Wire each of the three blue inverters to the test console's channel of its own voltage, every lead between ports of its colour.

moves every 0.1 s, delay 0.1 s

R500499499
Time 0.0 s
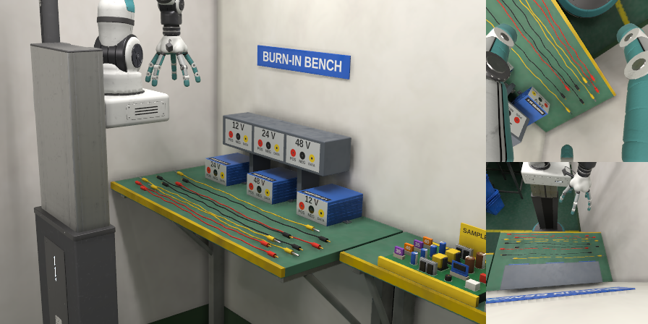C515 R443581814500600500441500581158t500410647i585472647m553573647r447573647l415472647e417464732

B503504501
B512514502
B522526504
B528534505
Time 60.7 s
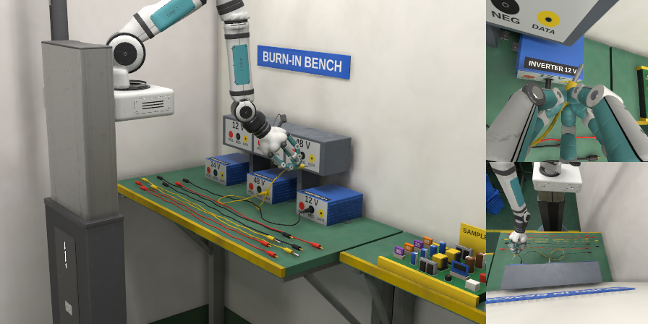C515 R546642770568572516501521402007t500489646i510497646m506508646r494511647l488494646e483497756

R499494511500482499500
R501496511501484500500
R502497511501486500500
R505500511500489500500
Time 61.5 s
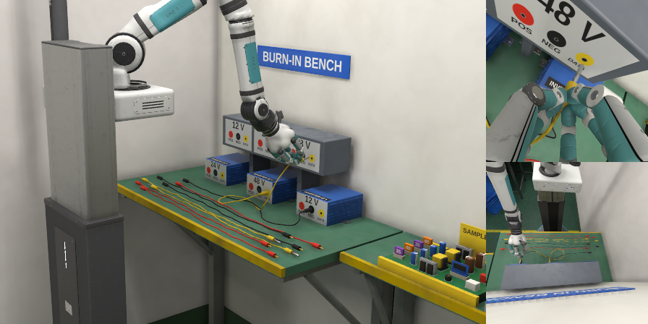C515 R548641779557571541538521410007t500489646i510497646m506508646r494511647l488494646e485498751

hold
hold
R503498501498501504500
R506497502496501507500
R505497502
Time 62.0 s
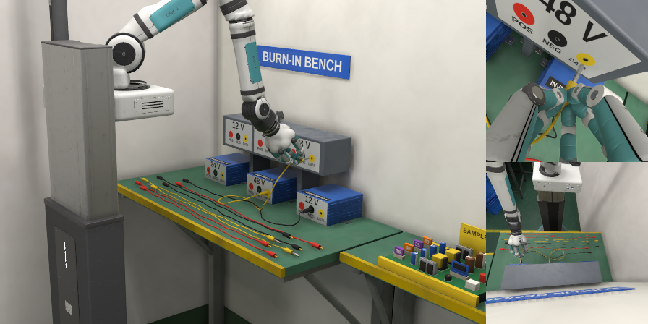C515 R548641780555573540537521409007t500489646i510497646m506509646r494511647l488494646e484497752

R502498501
R501498501
R502499502
R504499504
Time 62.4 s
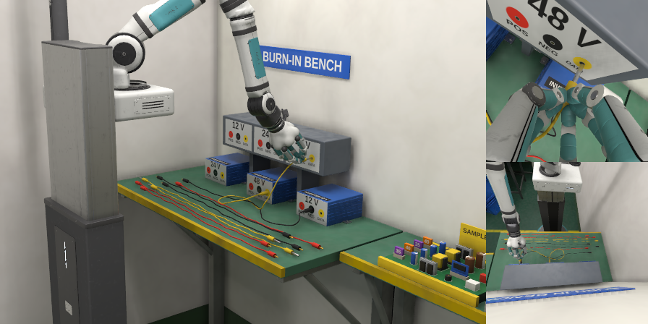C515 R550640780553576538536520409007t500489646i510497646m506509646r494511647l488494646e483496753

R506499505
R508499506
R508500506
R508499506
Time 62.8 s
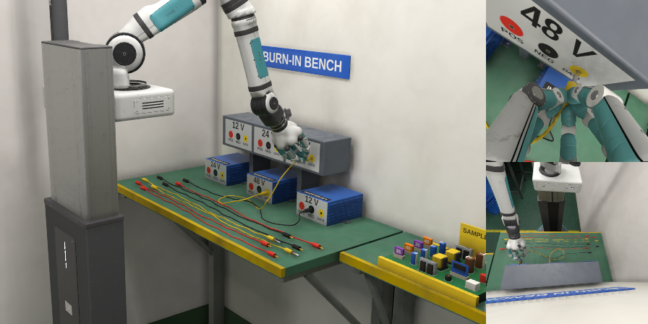C515 R553640783553576538536520409007t500489646i510497646m506509646r494511647l488494646e484497754

R509498506
R508496506500500500500
R507496505
R507496505
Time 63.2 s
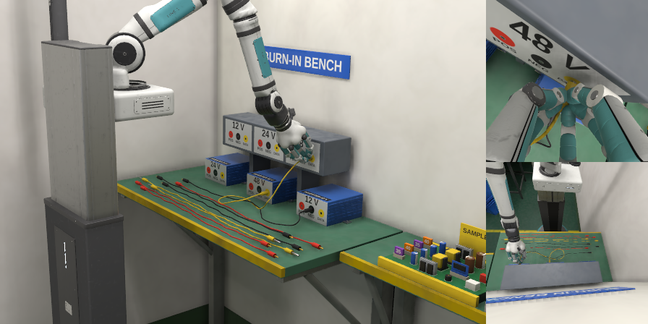C515 R556640785552577537535520409007t500489646i510497646m506508646r494511647l488494646e484498756

R507495505
hold
hold
Rt500501499i497501498m500498498r505493496l507502496
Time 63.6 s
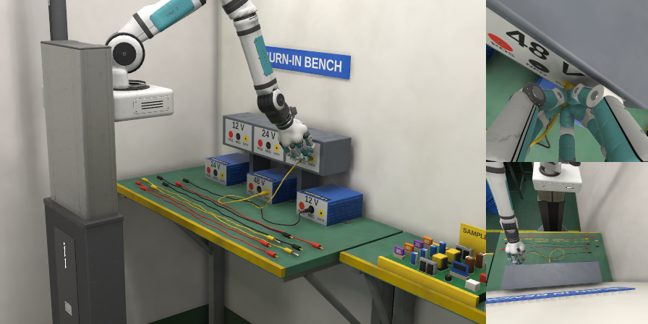C515 R557639786551577537535520409008t500490646i509497646m505509645r491512648l485495647e484498756

hold
Ri498501498m500498499
R504499502t500498500i501500499m501500500r503496497l505501497
R502500501t500493501i506498501m505504501r500501498l500500499
R500501500t500490501i510497501m507507501r498504499l496499499
R497501498i508497501m506507501r497504499
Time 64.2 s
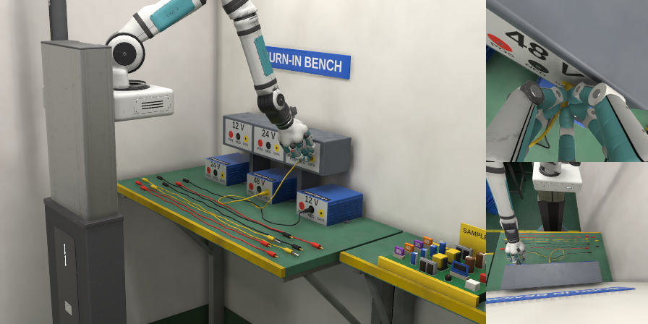C515 R557639786552577537535520409012t500486646i512497645m506510645r490513647l484495647e484498756

R494501496i509496502r497504500l495498500
R493498494500501500500t500499500i508496502l497499500
R491492490500503500500r499501500l499499500
R490487487500505500500i501500500
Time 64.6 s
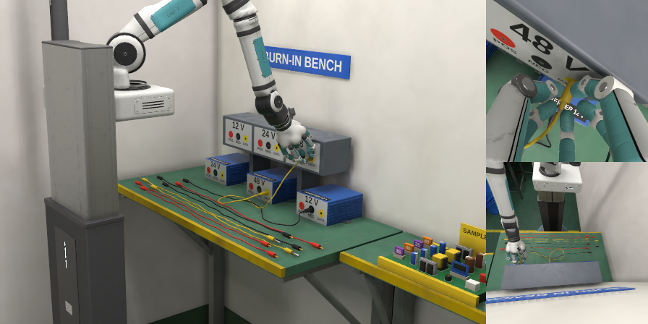C515 R556640785552577537535520409026t500479646i520493646m512517646r488517646l480493646e484497755

R492488483500510500500i499501500
R494492480500514500500
R495497479500517500500
R496500478500518500500
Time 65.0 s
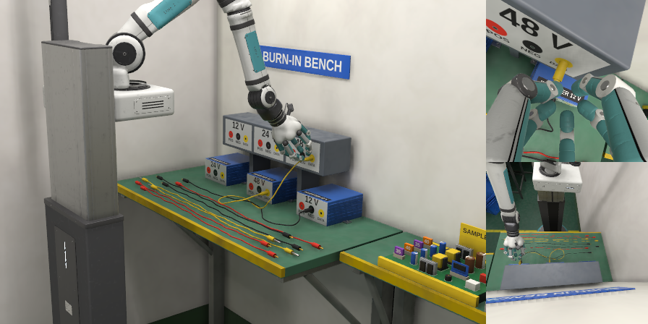C515 R553635777557577529522520405027t500479646i521493647m512517646r487517646l480493646e480492754

R497503478500518500500i499500500
R497506479499518500500
R497508479499518500500
R498509480500518499500
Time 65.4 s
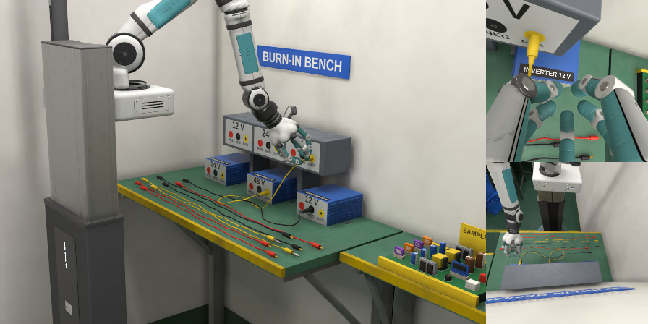C515 R552637767563577513495520402027t500479646i520493647m512517646r487517646l480493646e480492754

R498511480500518500500
R499512479500518500500
R499514479499518500500
R499515480499518500500
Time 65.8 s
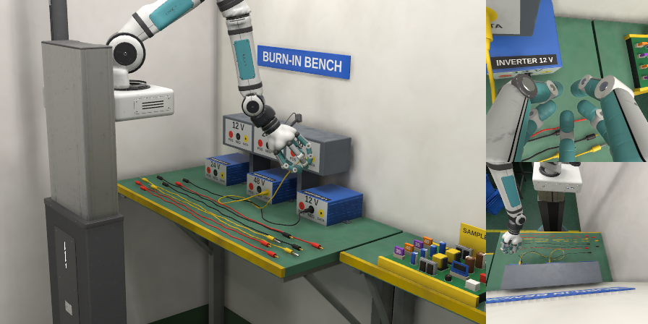C515 R551642758564577495469521407027t500479646i520493647m512517646r487517646l480493646e483496756

R499516481500518500500
R498517480500518500500
R499519480500518500500
R499520480499518500500
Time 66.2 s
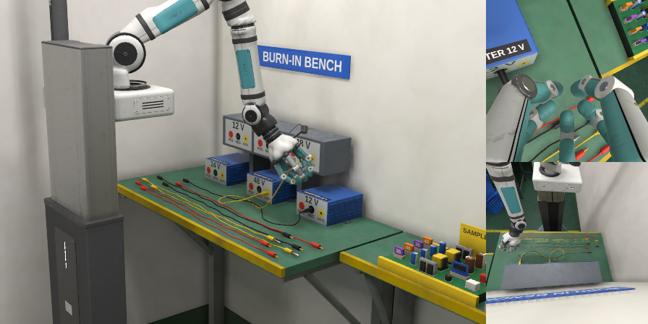C515 R551649749560577478444520419027t500479646i520493647m512517646r487517646l480493646e487503758

R499522481499518500500
R499523481500518500500
R499524480500518499500
R499525481500518499500
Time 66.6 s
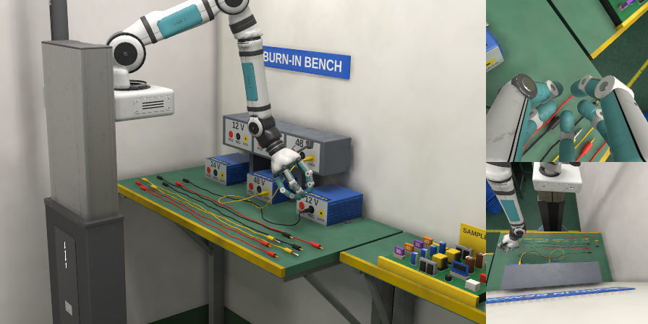C515 R551660740551577462424520438027t500479646i520493647m512517646r487517646l480493646e493513759

R499525482500517500500
R499522484500515500500
R499518487500512500500
R499513491499508500500
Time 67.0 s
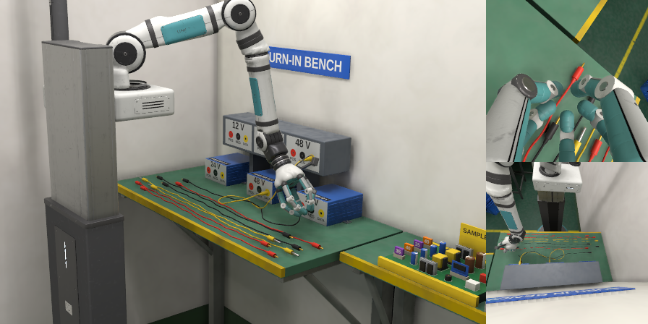C515 R550671732540577450411520459027t500479646i520493647m512517646r487517646l480493646e498524758

R499506496
R499501499500501500500
hold
hold
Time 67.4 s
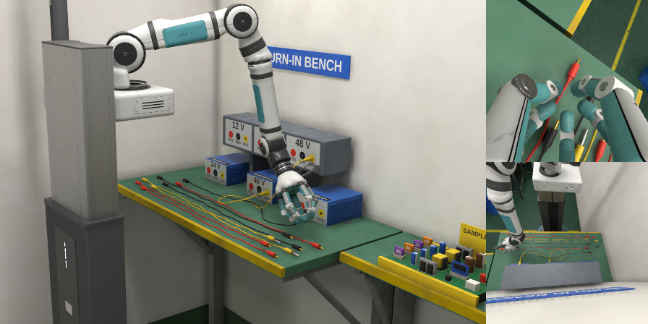C515 R550675729536577447408520466027t500479646i520493647m512517646r487517646l480493646e499529758

R502500495
R505501488
R507505482500499500500
R509508479
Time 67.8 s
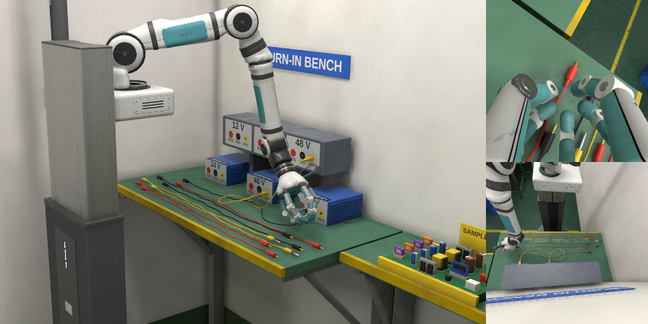C515 R552675727536577447408520466027t500479646i520493647m512517646r487517646l480493646e499529756

R509514479
R509518481
R505520487
R502518493500499500500
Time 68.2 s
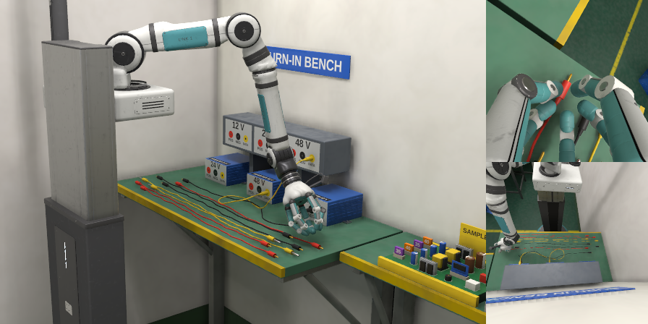C515 R556681718536577447408520465027t500479646i520493647m512517646r487517646l480493646e502536749

R500514497
R499509499t500501500i499501500m500499500r501499500l501501500
R499504501t500505500i495502500m498496500r503496500l504502500
R498502501t500508500m495493500r504494500l507503500
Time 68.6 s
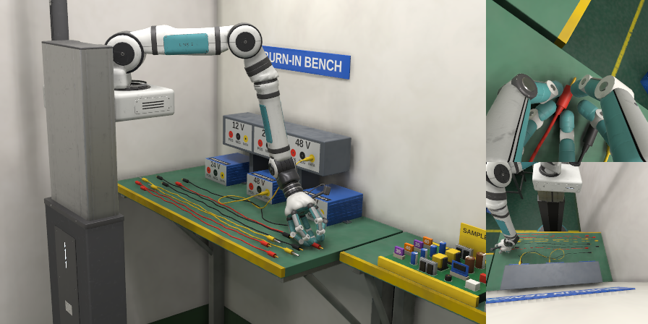C515 R557688716537577447408519465026t500479646i520493647m512517646r488517646l480493646e502543748

R498502501t500505500i495501500m497496500r502496501l506502501
R498502501t500505500i495502500m497496500r499500501l498500501
Rt500504500i495502500m497497500r497501500
Rt500503499i496501498m497496498r501496498l503503498
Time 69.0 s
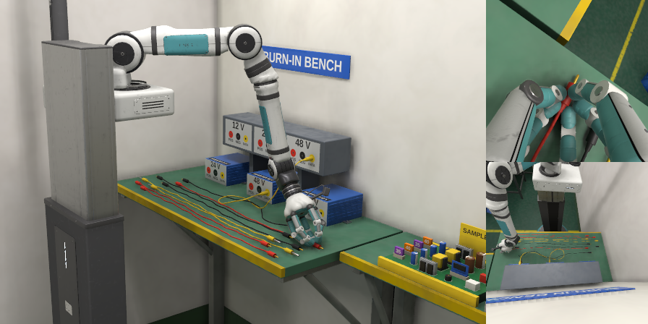C515 R556689716537577447409520465014t500486647i514495647m509512647r493513646l487494646e503544748

R499498500t500503497i494502496m496494496r503493497l507504497
R499494500t500503497i495501496m497495496r503493497
R499488500t500500499i499500498m499499498r500496498l503503498
R498485500t500502499i497501498m498497498r502494498l505504498
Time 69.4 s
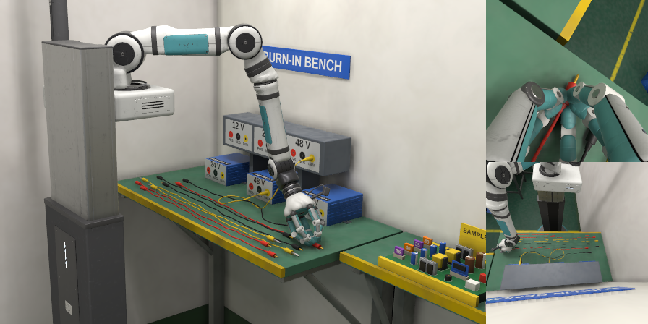C515 R556688716537577447409519465008t500489645i511496645m506509645r494512646l488494646e502543748

R499483500t500503499i495502498m497496498r503493497l506504497
R499483500
R500489500
R499496500t500504498i495502497m497496497
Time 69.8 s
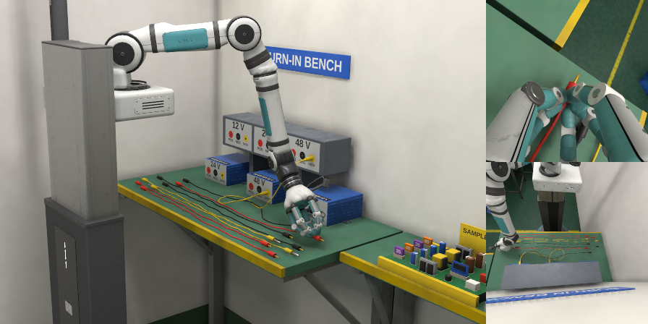C515 R556681717537577447409520464008t500489645i511496645m506508645r494512646l488494646e502536748

Rl506504496
hold
R498498500
R496493504500496499500
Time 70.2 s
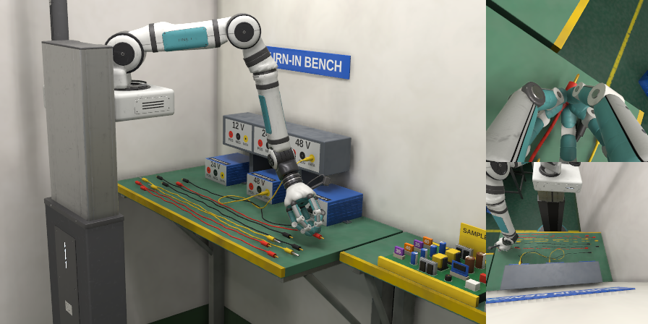C515 R556681717537577447409519465007t500489645i510496645m506508645r494512646l489494646e501536748

R494485509500492499500
R491477516500488500500
R489472522500485500500
R487469526500483500500
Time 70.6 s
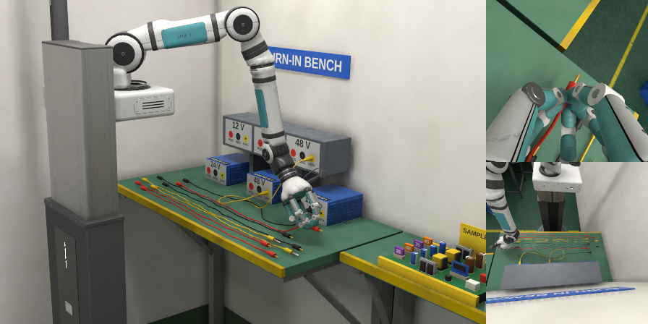C515 R554675721543576452413520455007t500489645i510496645m506508645r494512646l489494646e500529749

R487468529500482500500l506503497
R488468531500482500500
R489469532500482500500t500498501i502500501m502502502r497501501l497500501
R489471532500482499500t500499501i501500500m501501501r499499500l500501500
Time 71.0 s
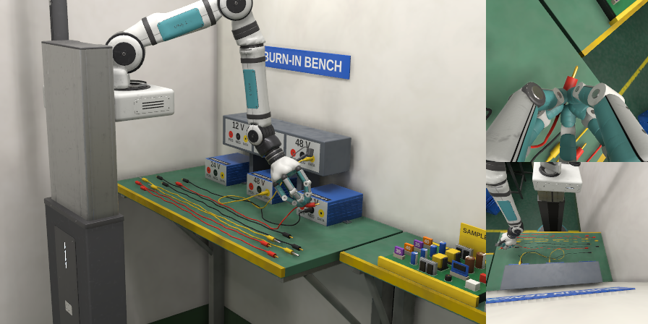C515 R549661734554576465429520433005t500490645i510496645m506508644r494510645l489496645e494514754

R489472532500482499500t500501499i497501498m499499499r501497498l503501498
R489473533500482500500t500503498i494502497m497496497r504495497l506502497
R490474533500482500500t500504498i493502497m496495497r504494497l507502497
R490475533500482500500i494502497r504495497l506502497
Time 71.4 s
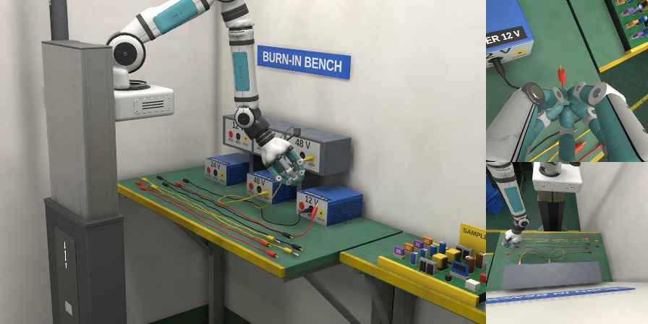C515 R545649749562576481450520416007t500489645i511496645m506509645r493510645l488496645e486501758

R490477533501482500500
R490480533501482500500
R490482532500482500500
R490485532500481500500t500501500i497501499m499499499r502498499l502501499
